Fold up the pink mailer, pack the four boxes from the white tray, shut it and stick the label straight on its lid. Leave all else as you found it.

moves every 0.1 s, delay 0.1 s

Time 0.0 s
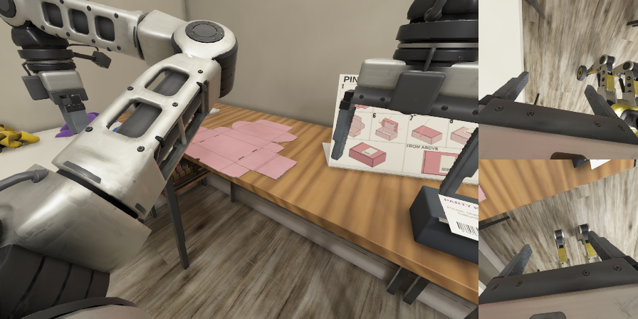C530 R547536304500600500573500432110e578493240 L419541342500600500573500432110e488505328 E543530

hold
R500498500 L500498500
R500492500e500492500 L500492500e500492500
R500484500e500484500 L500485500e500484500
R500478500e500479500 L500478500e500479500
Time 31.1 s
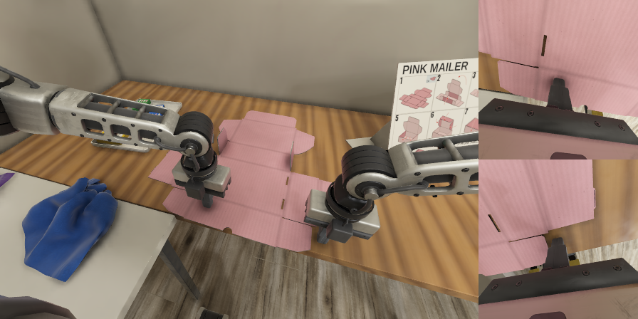C545 R545607295500600500595500470000e604519273 L480607316499600501595501470000e411533310 E514545

R490500504500500500500
R488499505
R492497504
R494495503
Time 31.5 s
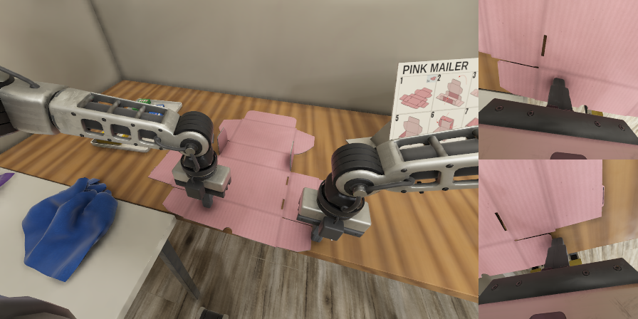C545 R542607296501600500595499470000e602519275 L480607316499600501595501470000e411533310 E514545

R493490503
R491484504501500503500
R486478505502500505500
R481476507503500507500
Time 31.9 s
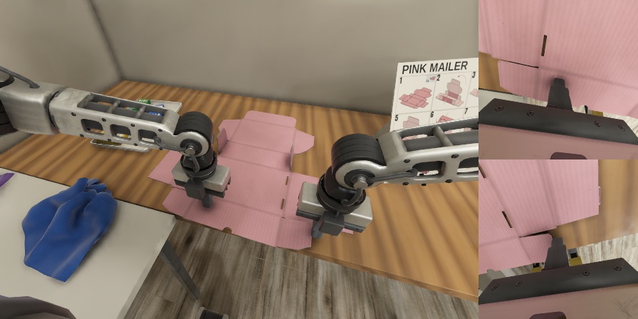C545 R541603297501600499595499469000e601517275 L480607316499600501595501470000e411533310 E514545

R474478510503499510500
R468484512503499511500e496496503
R464493513503501511500
R466498512503504510500
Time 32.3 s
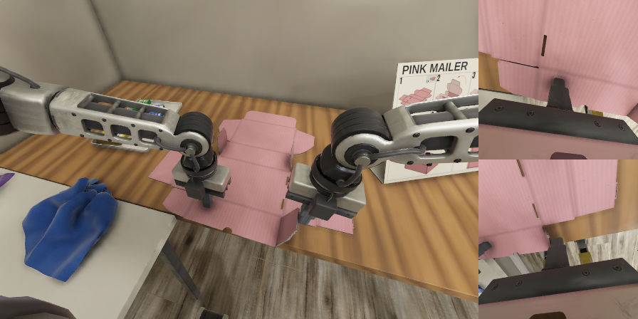C545 R530594300489599503595511470000e601514274 L480607316499600501595501470000e411533310 E514545

R469504510502508509500
R471510509500511508500
R474516508499513505500
R478521507498514503500
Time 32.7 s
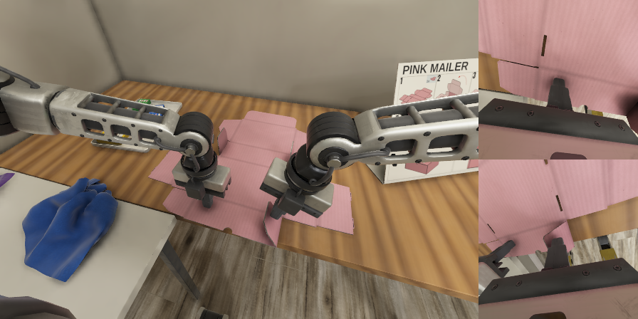C545 R519595303479598506589522460000e595518279 L480607316499600501595501470000e411533310 E514545

R484523505497513502500
R490522503498510501500 L500509499
R495517502499507501500e494507504 L499503500
R498512501499504501500 L496496501
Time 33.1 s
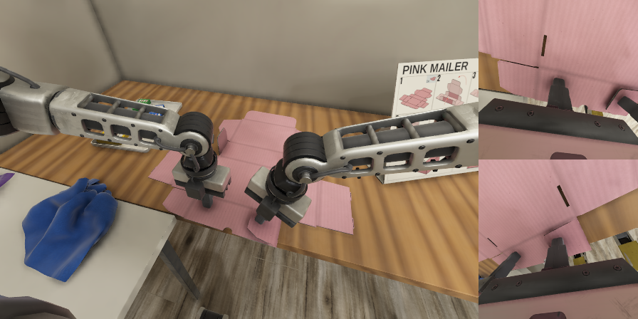C545 R511605305477597508579523443000e588524284 L480607316499600501595501470000e411533310 E514545

L488488504
L479483509
L466488513
L454495516
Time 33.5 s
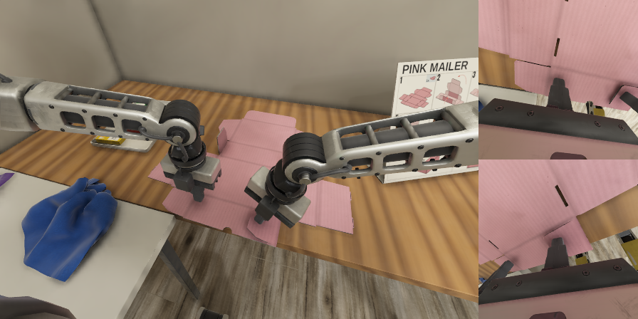C545 R511605305477597508577523441000e588523284 L473601318500600500595500470000e406531307 E514545

L449501517
L452505517e469498472
L464511513
L477515509
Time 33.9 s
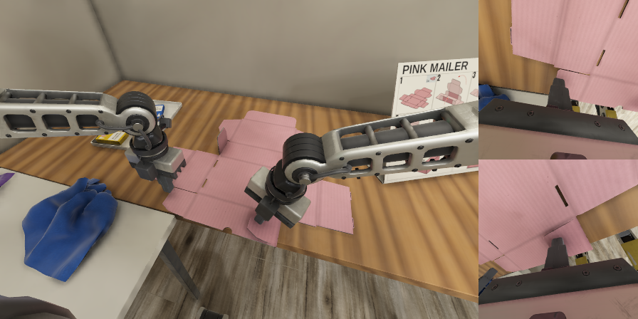C545 R511605305477597508577523441000e588523285 L453602325500600500595500470000e391531294 E514545

L489515504
L496511502
hold
hold
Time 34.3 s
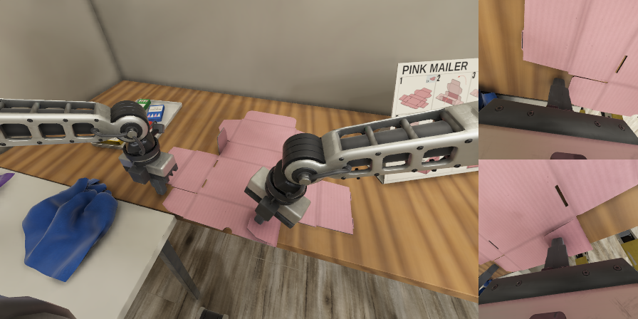C545 R511605305477597508577523441000e588523285 L449608326500600500595500469000e389532291 E514545

hold
L503501500
L506500499
L509500497
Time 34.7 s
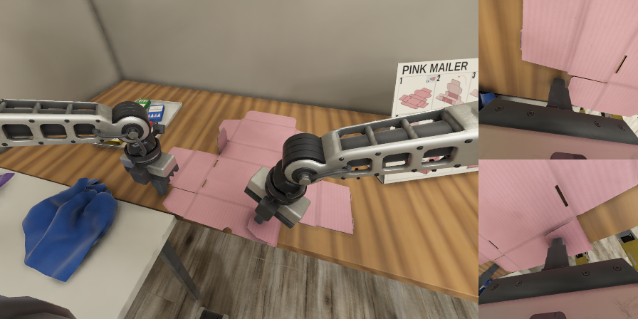C545 R511605305477597508577523441000e588523285 L449608326500600500595500470000e389532292 E514545

L510499497
L507498498
L505495500
L506490499
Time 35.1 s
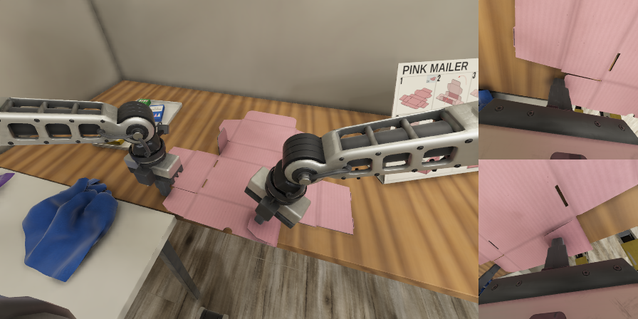C545 R511605305477597508577523441000e588523285 L452607325499600500595501470000e391532293 E514545

L508485499499500498500
L513481497499500495500
L518478495498500493500
L526479493497501491500
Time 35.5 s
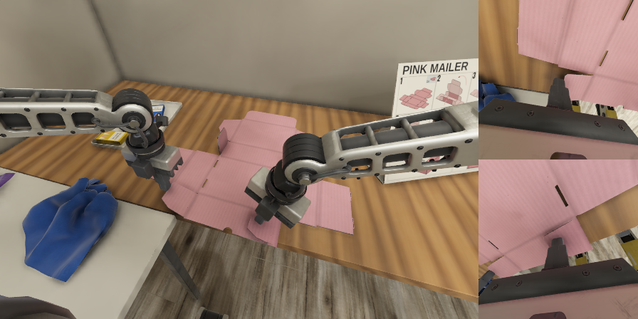C545 R511605305477597508577523441000e588523285 L454599324501600500596499470000e391530293 E514545

L531485491497501490500
L535494490497500489500
L536503490496500489500e509499509
L534513490496500491500e511502512
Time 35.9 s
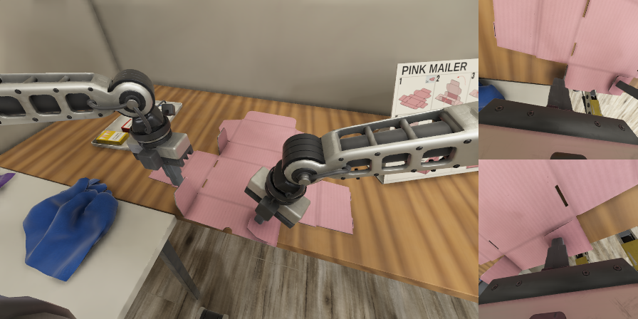C545 R511605306477597508577523441000e588523285 L466591321514599496594485471000e392529295 E514545

L530522492497500493500
L527521493
L522521494500500498500
L515523496
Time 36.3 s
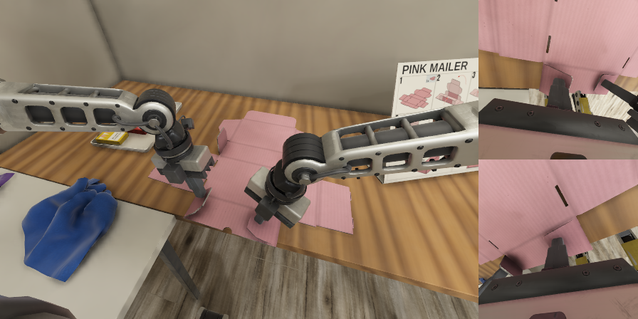C545 R511605306477597508577523441000e588523285 L478598317522597493593477471000e397531300 E514545

R499509500499500500500 L509522498
R501500499499503500500 L504517499
R504489498498508501500 L502512500
R508475496496513502500 L501510500
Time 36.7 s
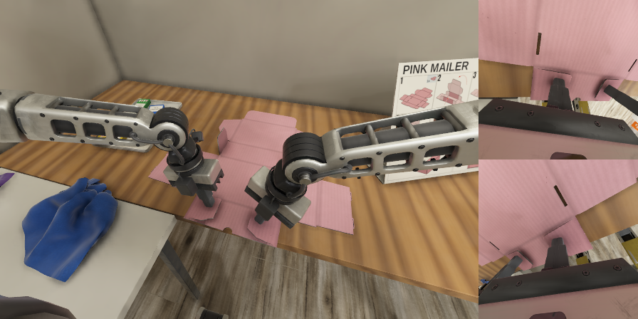C545 R511604305478597508575522438000e588523284 L482605315523597493593476471000e402534303 E514545

R512465497495516502500
R511462502495517501500
R511464508496518500500
R516473520495518498500 L501510500
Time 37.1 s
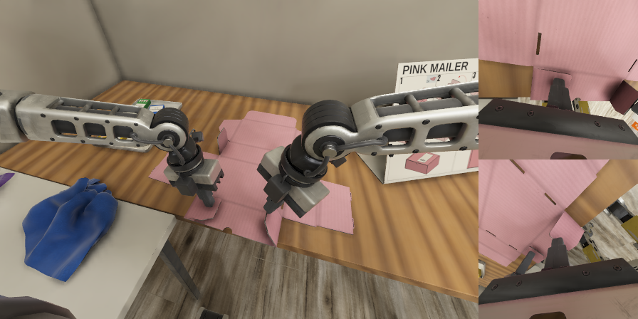C545 R516589305477597507558519421000e594516280 L482605316523597493593477471000e402534303 E514545

R521483531495517496515e498489498 L501508500
R521491536495517495500e494493502 L498499501
R519496536496518495533e491497505 L495486502
R517499535497518496500e489500507 L491466504
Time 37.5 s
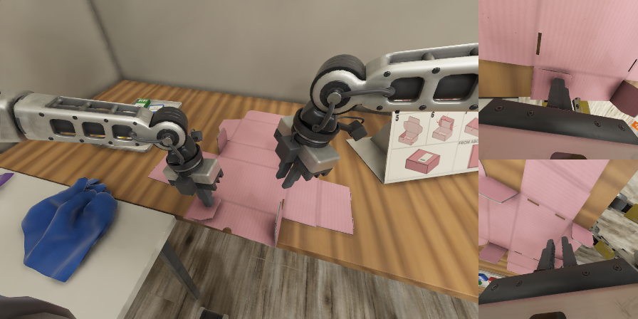C545 R523582315483598506539512408015e594511279 L482605315522597493593477471000e401534303 E514545

R515500534497518496518 L491454504
R515501533497518496500 L505463504
R514501533498518496518 L523480505500500499500
R515501534498518496500 L538498505502500497500
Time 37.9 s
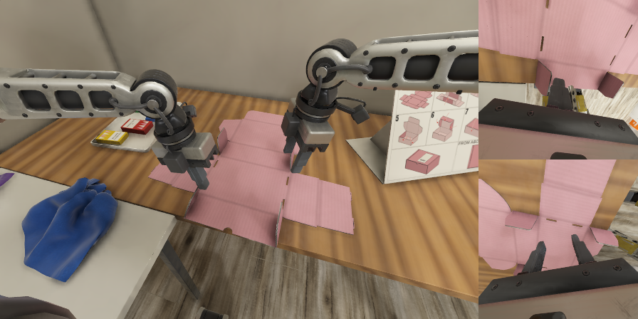C545 R530582330491599504513505401051e588512282 L480590317523597493593476471000e399528301 E514545

R514501534498518496517 L544511504506500494500e527503519
R514501533498518496500 L545517504509499489500e522508515
R514503531498517497505 L543519504512498486500
R510512524498514498500 L542520502513498485500
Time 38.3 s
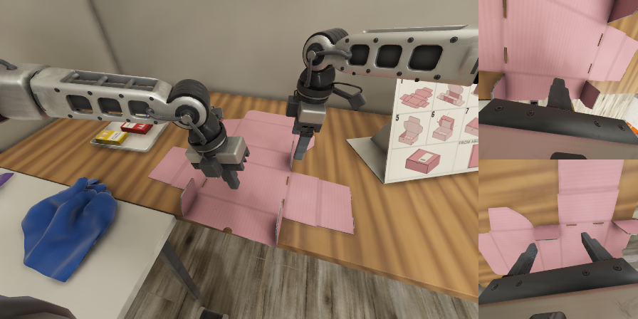C545 R537582346498600501483501402092e579515286 L500593319534594503590469469000e410530308 E514545

R506525515499510498500 L541520501513498485500
R503534507 L536519501511498487500
R501538503501502499500 L528518501508499490500
R500534501 L518518502505499495500
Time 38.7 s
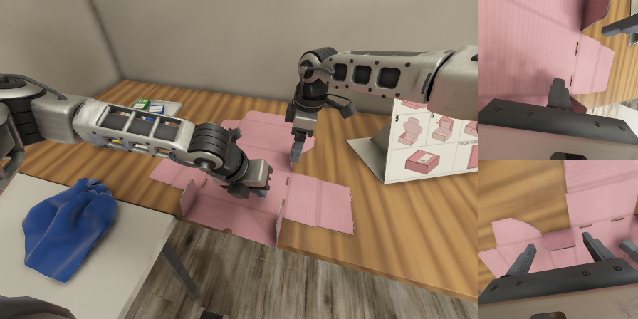C545 R539594352500600500471500404092e573523290 L516601320550584519584458465000e417539312 E514545

R500525500 L509518502
R500513499 L505514501
L503512500
L502512500499500500500
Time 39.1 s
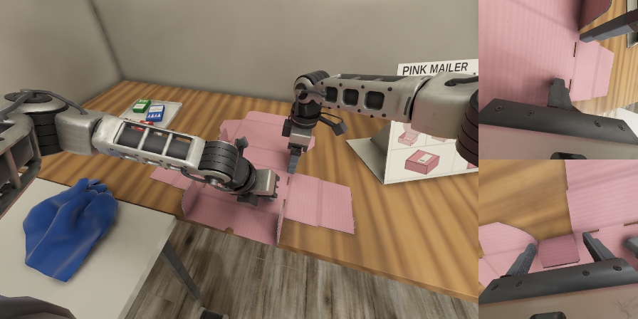C545 R539603352500600500470500405092e572529291 L520606321553582523583456464000e421545313 E514545

hold
hold
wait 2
R501501502
R502501502
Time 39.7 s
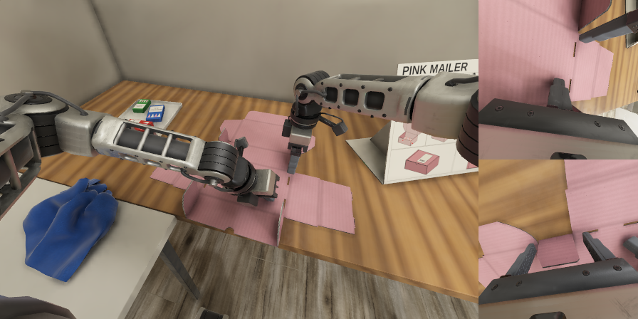C545 R539603352500600500470501405092e572529291 L520606321554581523582456464000e421545312 E514545

hold
R501501501
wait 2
R499501497
R497500493
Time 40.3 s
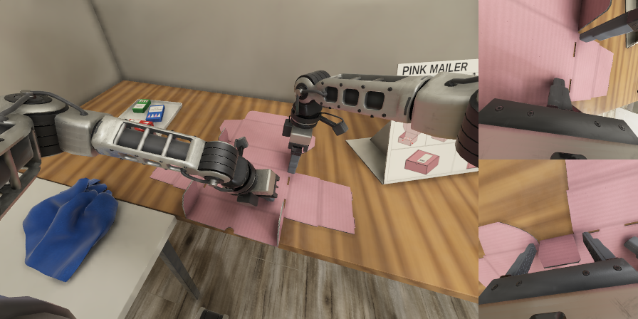C545 R539603352500600500470500405092e572529291 L520606321554581523582456464000e421545312 E514545

R496496489499500501500
R495491487498500501500
R494487484496500501500
R493483482494499502500 L501512500
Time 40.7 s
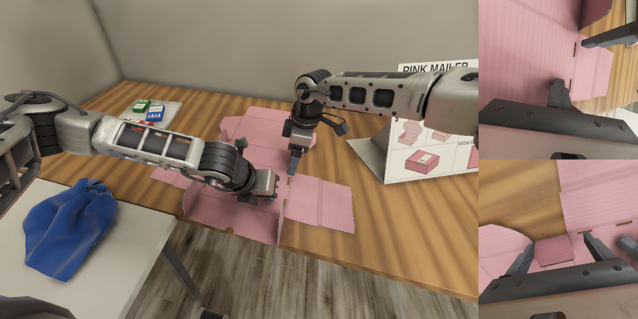C545 R538601349500600501470501405094e575526290 L520606321554581522582456464000e421545312 E514545

R493482477493496502500
R493482472492493503500e511486494
R493486467492488504507e513486493
R495492464492483504500e516491492
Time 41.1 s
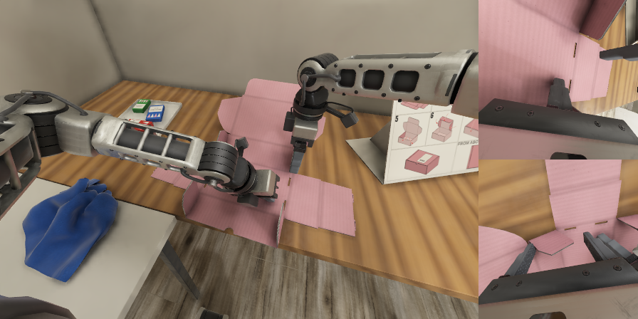C545 R536591342498600496474496403094e579519288 L520606321554581522582455464000e421545312 E514545

R496501464493482504500
R496509467494483503500
R497514476495488502510
R498516485496492502500 L500510501
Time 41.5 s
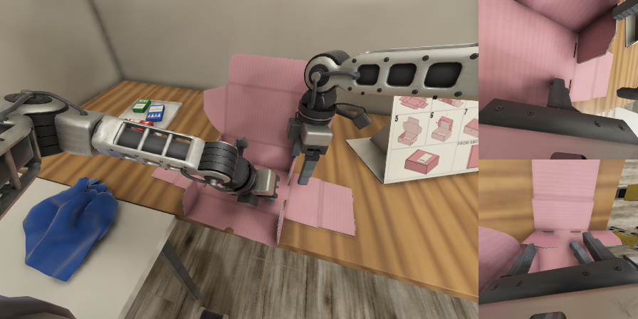C545 R535587330496600491495491401092e586516284 L520606321554581522582455464000e421545313 E514545

R498516492495495501490 L497502499
L492491496499500502500
L486480486498500504500e492482500
L484472477497500507500e495474502
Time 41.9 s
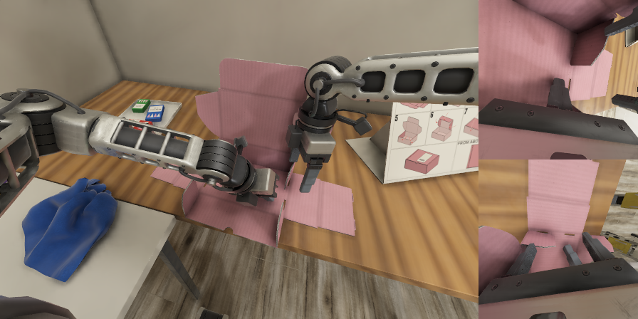C545 R534588325496600491504492400090e588515283 L519604320553582522583456465000e419544312 E514545

L483480467495500513500
L483490459494500516500
R499513497495499501500 L486497453495499517500
L490501451498499517500
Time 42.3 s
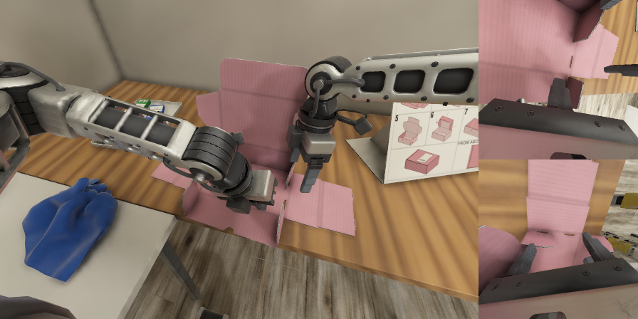C545 R534588325496600491504491400091e588515283 L512596306539590517589468467000e421535314 E514545

L499506455500499517500
L508510465501499517500
L517512480500499514500
L523511494499499511500
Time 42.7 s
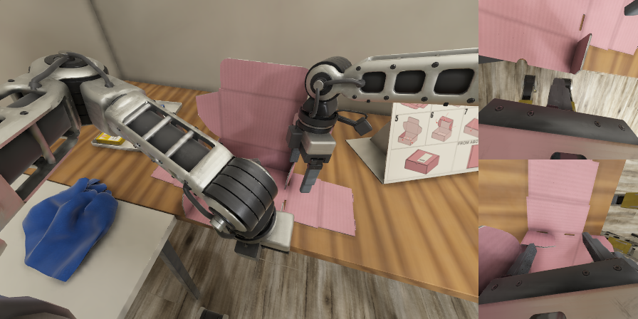C545 R534588325496600492504492400090e588515283 L511597287515597517595490469000e444534319 E514545

L520507507499499506500
L513502515
L508495517
L506490517501500499500
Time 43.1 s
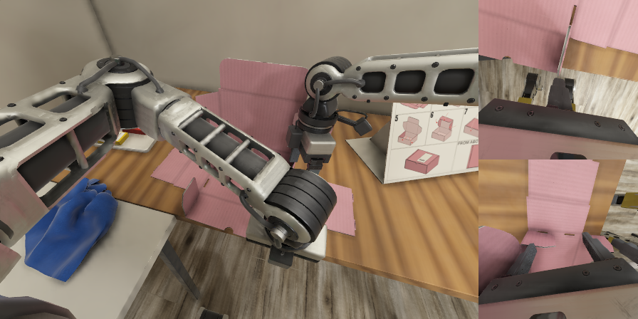C545 R534588325496600492504492400090e588515283 L519600288505598517595500470000e457534318 E514545

L506485519504500499500
L506483523506500498500
L509484530506500498500
L510488534506499498500
